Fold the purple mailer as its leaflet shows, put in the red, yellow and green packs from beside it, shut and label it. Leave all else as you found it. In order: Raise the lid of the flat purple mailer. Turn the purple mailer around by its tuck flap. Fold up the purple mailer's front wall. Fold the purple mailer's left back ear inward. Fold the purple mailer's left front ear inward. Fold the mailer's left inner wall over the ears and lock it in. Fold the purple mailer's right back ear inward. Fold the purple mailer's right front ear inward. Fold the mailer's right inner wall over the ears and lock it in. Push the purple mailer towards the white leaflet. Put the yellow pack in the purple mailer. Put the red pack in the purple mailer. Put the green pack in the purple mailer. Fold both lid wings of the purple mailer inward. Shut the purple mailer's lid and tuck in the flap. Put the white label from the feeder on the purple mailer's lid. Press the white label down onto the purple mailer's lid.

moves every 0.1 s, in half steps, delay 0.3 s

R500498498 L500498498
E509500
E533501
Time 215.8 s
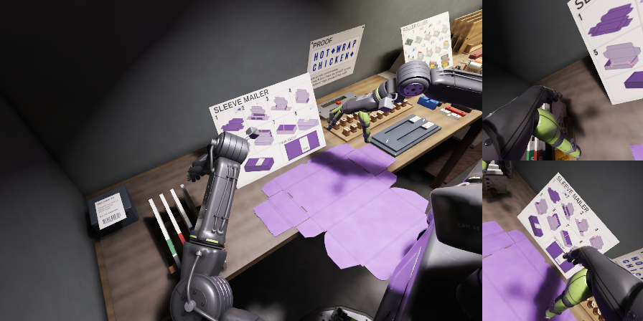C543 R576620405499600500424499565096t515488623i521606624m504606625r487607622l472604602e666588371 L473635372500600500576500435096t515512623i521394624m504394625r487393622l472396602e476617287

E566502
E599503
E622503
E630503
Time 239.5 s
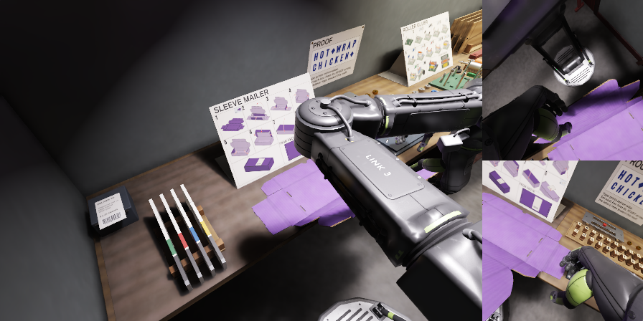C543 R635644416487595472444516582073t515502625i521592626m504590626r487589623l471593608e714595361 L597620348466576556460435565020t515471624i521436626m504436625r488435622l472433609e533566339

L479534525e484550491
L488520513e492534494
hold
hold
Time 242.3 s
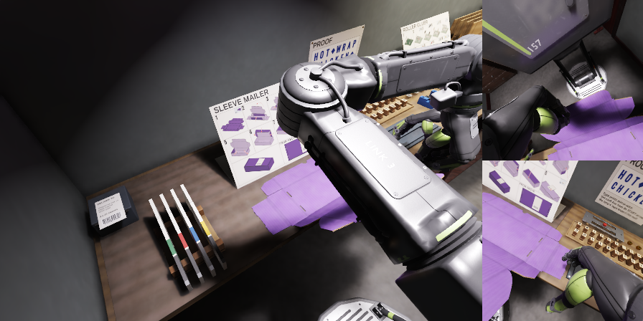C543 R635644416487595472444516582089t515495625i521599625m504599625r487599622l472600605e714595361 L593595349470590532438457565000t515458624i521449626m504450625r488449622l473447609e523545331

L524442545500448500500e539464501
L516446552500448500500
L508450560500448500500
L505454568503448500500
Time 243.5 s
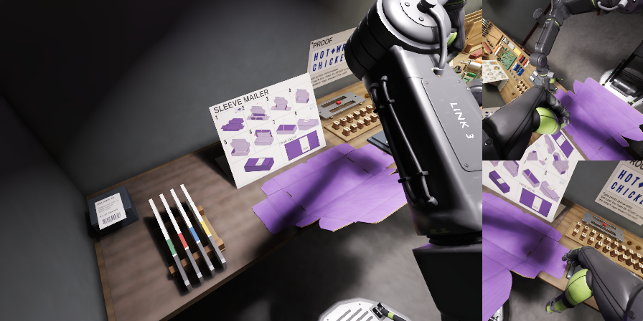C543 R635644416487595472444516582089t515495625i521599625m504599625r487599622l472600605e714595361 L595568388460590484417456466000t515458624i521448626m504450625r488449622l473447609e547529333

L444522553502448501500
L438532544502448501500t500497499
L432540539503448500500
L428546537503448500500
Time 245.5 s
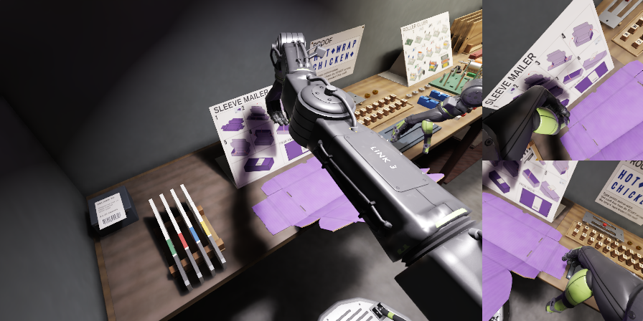C543 R635644416487595472444516582089t515495625i521599625m504599625r487599622l472600605e714595361 L532612413520588456537452420000t515458624i521449626m504450625r488449622l473447609e530559337

hold
hold
hold
hold
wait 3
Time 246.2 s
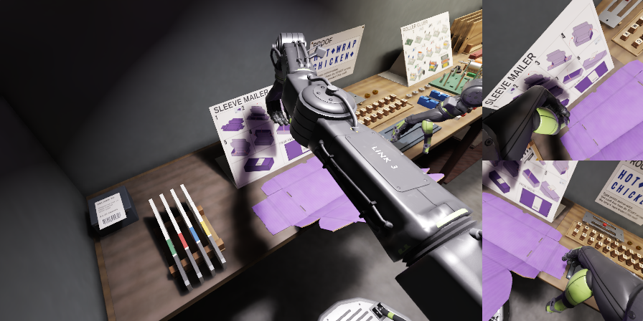C543 R635644416487595472444516582089t515495625i521599625m504599625r487599622l472600605e714595361 L532612413520588456537452421000t515458624i521449626m504450625r488449622l473447609e530559337

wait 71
L529494481500522500500
L558488465500546500500t501499499i499500499m500498500r500497500l499497500
L570484455498558499500t500507500i500493500m500493500r500492500l500494500
L574484453498560499500t500513500i500489499m500487501r500488500l500487500
L574486453498562499500t500514500i500486500m500488500r500486500l500486500e489488492
L573488452497562500500m500490500r500491500
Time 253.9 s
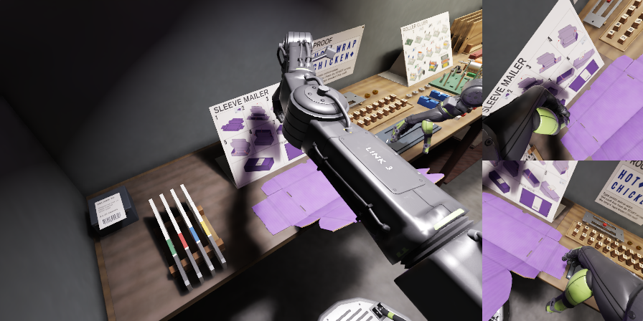C543 R635644417487595472444516582089t515495625i521599625m504599625r487599622l472600605e714595361 L540611408510587453519452414000t515459624i521448626m504449625r488448622l472446609e523557334

L571488448497562500500m500494500r500495500l500495500
L570490445498562499500
L567490440498560499500
L563492437500560500500e500496500
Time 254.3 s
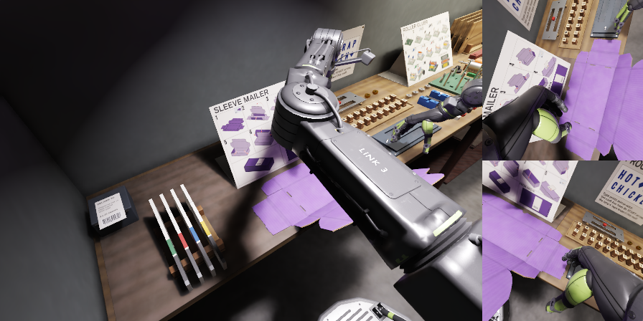C543 R635644416487595472444516582089t515495625i521599625m504599625r487599622l472600605e714595361 L555608398487587452478450416024t515473624i521434626m504435625r488433622l472431609e521555333

L562494436500560500500e503490500
L562494436498562499500
L563494435498562499500
L561494433498560499500
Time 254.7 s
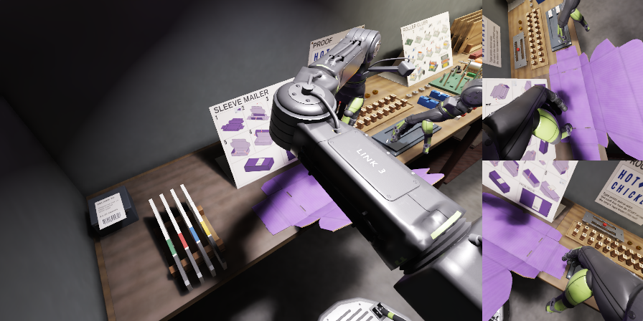C543 R635644416487595472444516582089t515495625i521599625m504599625r487599622l472600605e714595361 L567606388468587461447450432026t515474624i521433626m504433625r487432622l473430609e520554332

L556498434498560499500
L550502435500562500500
L545504439500562500500e520500510
L539508440499560502500
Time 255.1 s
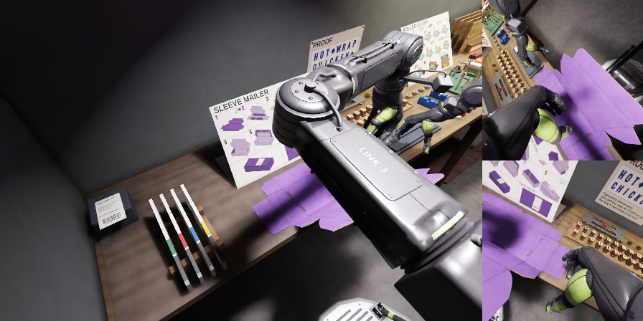C543 R635644416487595472444516582089t515495625i521599625m504599625r487599622l472600605e714595361 L580606375454586479422450463026t515474624i521433626m504433625r487432622l473430609e522554333

L534512440499560502500
L531516441500560500500
L527518443500560500500
L524518443500562503500
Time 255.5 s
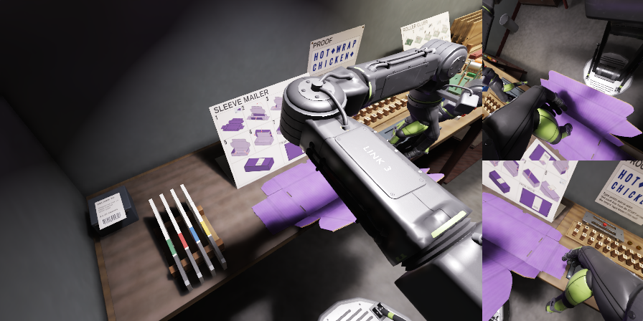C543 R635644416487595472444516582089t515495625i521599625m504599625r487599622l472600605e714595361 L590607363449586502414449502026t515474624i521433626m504433625r487432622l473430609e525555334

L523518442500562503500
L523520442499560502500
L522522444500560503500e524510511
L520526450503556502500e527508510
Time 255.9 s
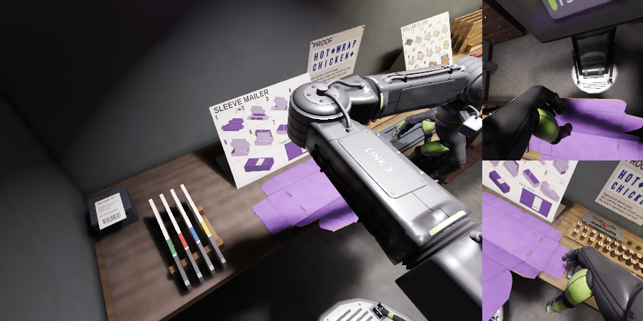C543 R635644416487595472444516582089t515495625i521599625m504599625r487599622l472600605e714595361 L597611350456585528428447545026t515474624i521433626m504433625r487432622l473430609e529559337

L509538472506538505500e524508508
L496548495511518508500e515514506
L488544513513504509500e506526505
L486536519512500507500e502538504
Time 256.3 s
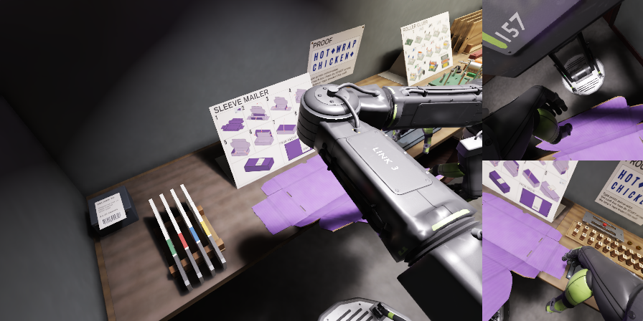C543 R635644416487595472444516582089t515495625i521599625m504599625r487599622l472600605e714595361 L602617341470584546454445570026t515474624i521433626m504433625r487432622l473430609e534561339

R498498499e499502502 L483532523512500507500e500546500
Re500504500 L483532523512500507500e498548499
L483530523512500507500e498548496
L485530521512500507500e501544496
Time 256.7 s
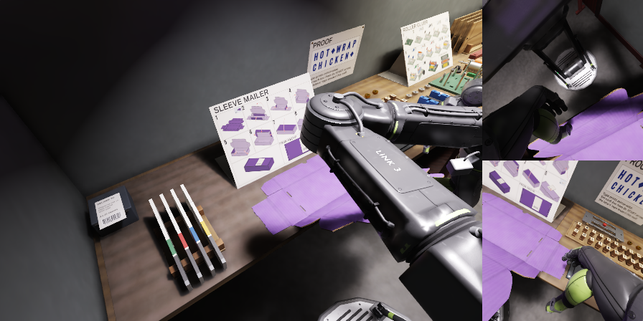C543 R635644416487595472444516582089t515495625i521599625m504599625r487599622l472600605e714595361 L600625344468578554460437567026t515474624i521433626m504433625r487432622l473430609e535565339

L489518512e502526497
L496504502503500502500e500508500
hold
L501498496500500500500
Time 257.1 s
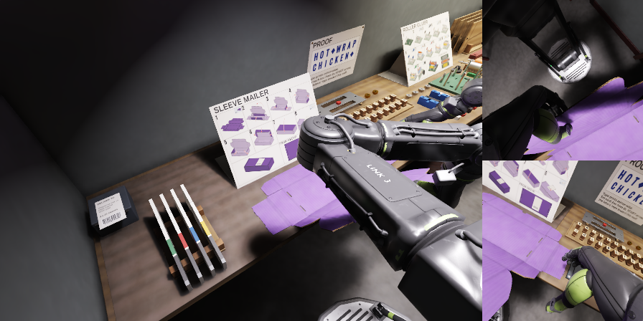C543 R635644417487595472444516582089t515495625i521599625m504599625r487599622l472600605e714596361 L596633350463570561464429560026t515474624i521433626m504433625r487432622l473430609e534577338

Lt500496501i500506500m500505500r500506500l500505500
hold
Lt500495500i500506500m500505500r500506500l500505500
Lt500494500i500506500m500505500r500506500l500506500
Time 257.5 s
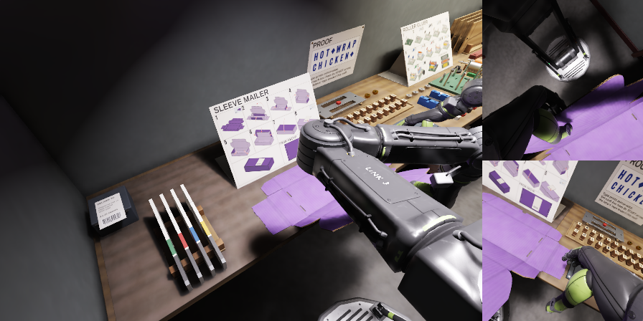C543 R635644417487595472444516582089t515495625i521599625m504599625r487599622l472600605e714596361 L596633350463570561464429560026t515474624i521433626m504433625r487432622l472431609e534577338

Lt500495500i500506500m500505500r500506500l500506500
Lt500495500i500507500m500505500r500506500l500506500
Lt500495500i500507500m500505500r500506500l500506500
Lt500494500m500505500r500505500l500506500
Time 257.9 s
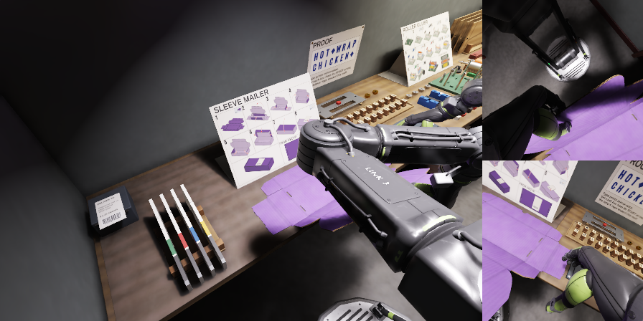C543 R635644417487595472444516582089t515495625i521599625m504599625r487599622l472600605e714596361 L596633350463570561464429560012t515467625i521441626m504440625r487441622l472438609e534577338

Lt500495500m500505500
Lt500494498i500506498m500501499r500506499l501506500
Lt502484493i499511496m500502498r501504498
Lt503474488i498516494m501505497r501505498
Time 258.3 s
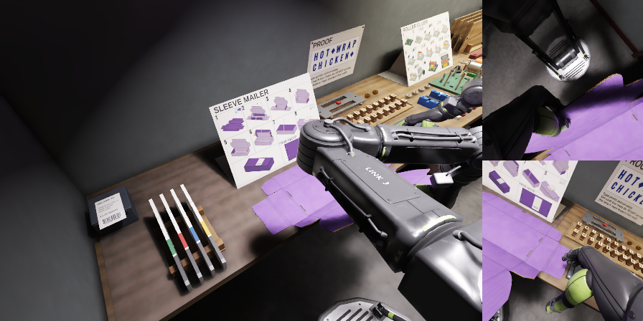C543 R635644417487595472444516582089t515495625i521599625m504599625r487599622l472600605e714596361 L596633350463570561464429560001t515463625i521447626m504446625r487447622l472446610e534577338

Lt504470486i498516493m501505497r501505498l501502499
Li499516493m500505498r501504498l501503499
Lt504470486r501504498
Lm500503499l501502499
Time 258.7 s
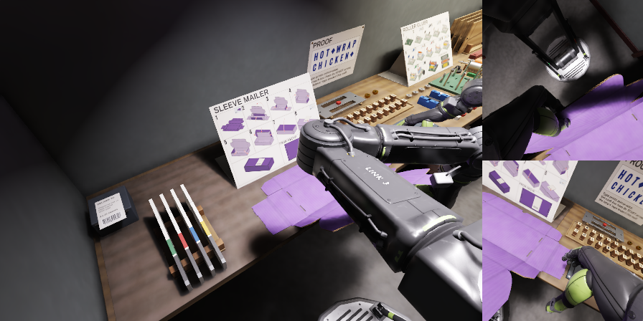C543 R635644417487595472444516582089t515495625i521599625m504599625r487599622l472600605e714596361 L596633350463570561464429560000t515462624i519450625m504448624r487449622l472449610e534577338

L500494497498500499500
L500478497489500492500
L499458494476498485500
L500446493471498481500
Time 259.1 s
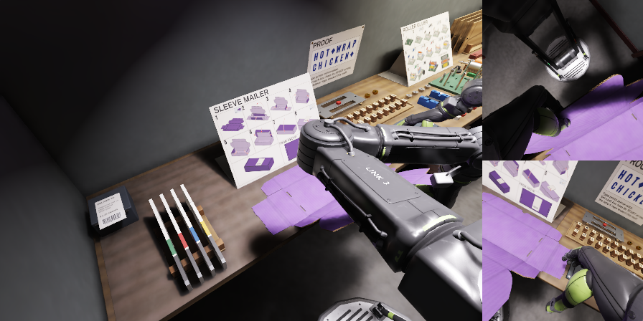C543 R635644417487595472444516582089t515495625i521599625m504599625r487599622l472600605e714596361 L596633350463570561464429561000t515462625i520451625m504449624r488450622l472450609e534577338

L500442493473500483500e479478495
L502436491476500485500e484448498
Re500500500 L500426490478498486500e482426497
L483410493486492489500e472394484
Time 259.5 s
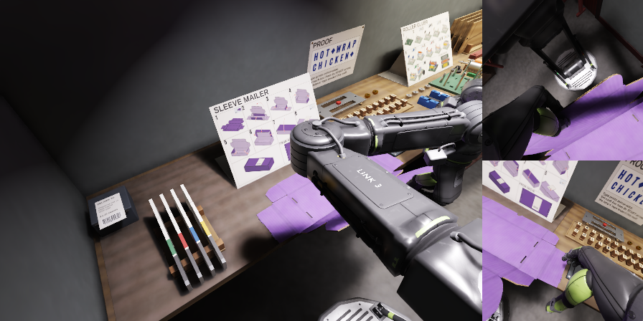C543 R635644417487595472444516582089t515495625i521599625m504599625r487599622l472600605e714595361 L596623348472584546457446572000t515462625i520451625m504449624r488450622l472450609e529574337

L470398497494484495500e467384473
L474394508498470499500e482406474
L490400517502458501500e500432483
L508414526502452501500e518446493
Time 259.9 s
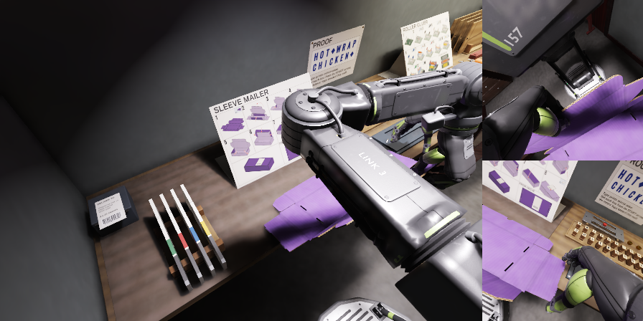C543 R635644417487595472444516582089t515495625i521599625m504599625r487599622l472600605e714595361 L594605347476591535449458575000t515462625i520451625m504449624r488450622l472451609e523553333

L522430531502450501500e529440494
L526438536502450501500i500514494m500503498r500502499e535424486
L522442538500450500500e537418477
L512446544501448498500e537430477
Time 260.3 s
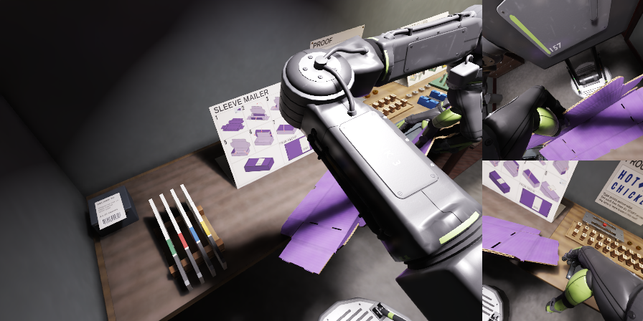C543 R635644417487595472444516582089t515495625i521599625m504599625r487599622l472600605e714595361 L593588352467591526430458557000t515462625i520451625m504449624r488450622l473452609e523543331

L503450550503448500500e535452486
L494454555502450501500
L488458561502450501500
L483462564502450501500
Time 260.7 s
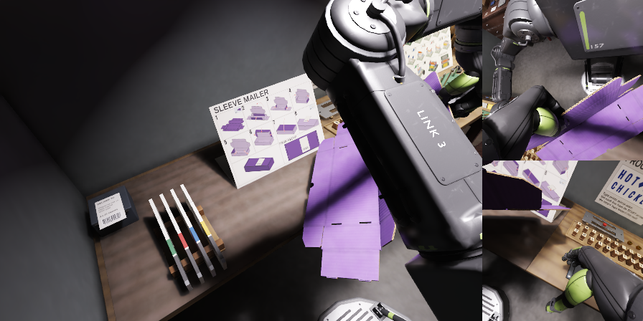C543 R635644416487595472444516582089t515495625i521599625m504599625r487599622l472600605e714595361 L597575362459591510412458522000t513462625i517451625m504450623r488450621l473452609e532525326

L477468562502450501500
L468478561502450501500t506469486i502515494e525494503
L462484559503450500500
L456490557503450500500e512516514
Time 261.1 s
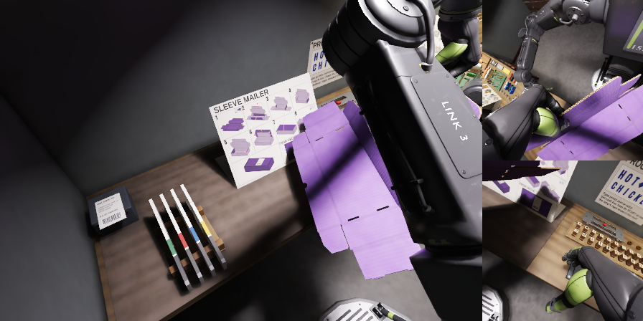C543 R635644417487595472444516582089t515495625i521599625m504599625r487599622l472600605e714595361 L594567376458591494410458488000t513462625i517451625m504450623r488450621l473452609e538523327

L450500555500450500500i497511495e510526520
L446508552500450500500e507526520
L446514550502450501500e505528521
L444526546500450503500t502472486i499519492
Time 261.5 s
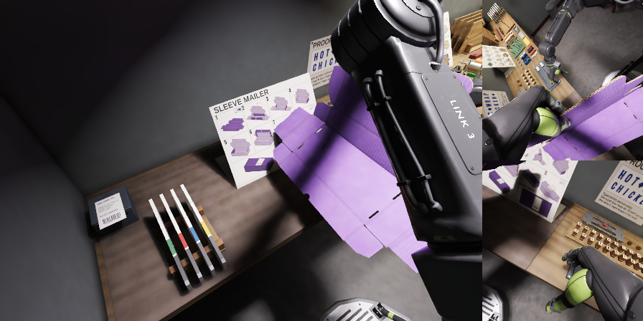C543 R635644416487595472444516582089t515495625i521599625m504599625r487599622l472600605e714595361 L585566389464591479421458455000t516462625i523450626m504449623r487450622l473452609e540525329

L444534543502450501500i500521491
L442542539502450501500e493538517
L438546537500450500500i498518492
L439550529500450500500
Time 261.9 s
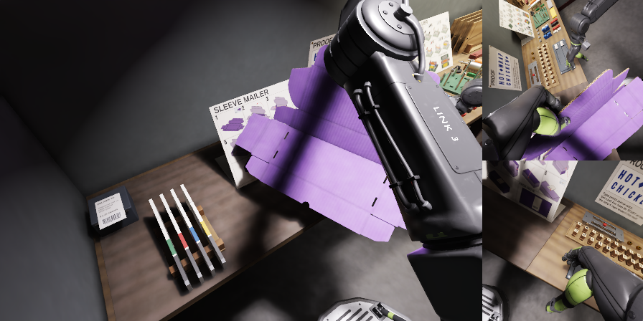C543 R635644417487595472444516582089t515495625i521599625m504599625r487599622l472600605e714595361 L573571399474591467444458429000t516460624i521447626m504449624r488450621l473452609e539531332

L439554525502448501500e478538509
L441558516502448501500e470544507
L440562511500450500500e469544505
L437562508500450500500
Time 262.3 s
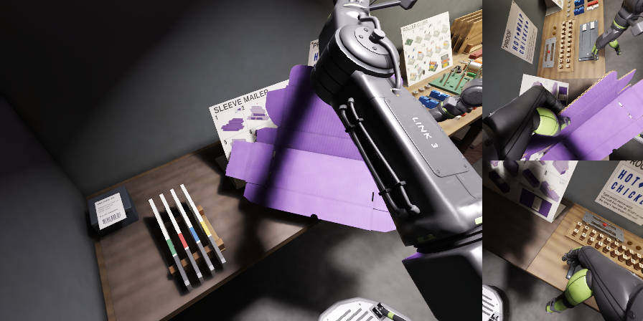C543 R635644417487595472444516582089t515495625i521599625m504599625r487599622l472600605e714595361 L561583407489591459475458413000t516460624i521447626m504448624r487450621l473452609e535540334

L434562509497450500500
L430562508496452499500e490548507
L427558508494456498500
L428552507493462500500
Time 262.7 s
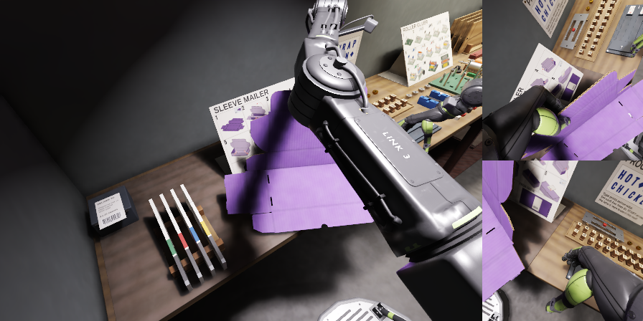C543 R635644417487595472444516582089t515495625i521599625m504599625r487599622l472600605e714595361 L548597410505590457510457410000t516460624i521447626m504448624r487450621l473452609e528548334

L439540505493468500500
L464522501496482499500
Lt501472487
hold
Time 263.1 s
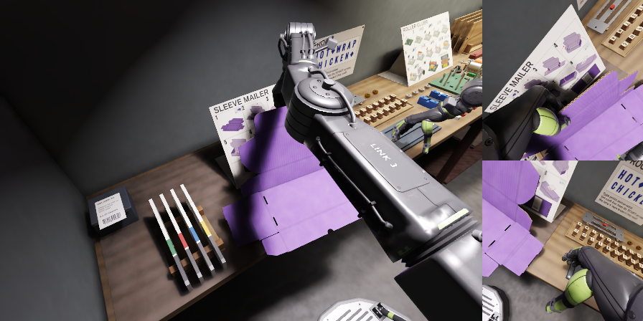C543 R635644417487595472444516582089t515495625i521599625m504599625r487599622l472600605e714595361 L534608413519588456535452419000t516460624i521448626m504448624r487450622l473452609e529557337

hold
hold
hold
L498498493
